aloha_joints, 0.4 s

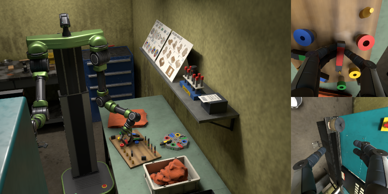R joints 11 42 73 0 -113 -5, 777 -343 328, 67 -7 -74, 73 -7 67, 70, tips 0 -44 146, 12 43 147, -12 43 147. L joints 30 -7 97 35 -111 63, 370 318 43, 0 0 -100, -8 -100 0, 18, tips 0 20 146, 12 -15 147, -12 -15 148. Torso joints 757. Base. Camera 2133 -184 1386, -83 31 -46, 36 93 -1
[0.518, -0.116, 1.694, 0.606, -1.943, 1.094, 0.14, 0.000, 0.020, 0.146, 0.012, -0.015, 0.147, -0.012, -0.015, 0.148, 0.183, 0.741, 1.277, -0.003, -1.973, -0.087, 0.55, 0.000, -0.044, 0.146, 0.012, 0.043, 0.147, -0.012, 0.043, 0.147, 0.757, 0.000, 0.000, 0.000]

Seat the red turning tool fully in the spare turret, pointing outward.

[0.517, -0.128, 1.731, 0.610, -1.954, 1.103, 0.00, 0.000, -0.008, 0.132, 0.012, 0.005, 0.138, -0.012, 0.006, 0.138, 0.184, 0.741, 1.279, -0.003, -1.974, -0.087, 0.56, 0.000, -0.045, 0.146, 0.012, 0.044, 0.147, -0.012, 0.044, 0.147, 0.757, 0.000, 0.000, 0.000]
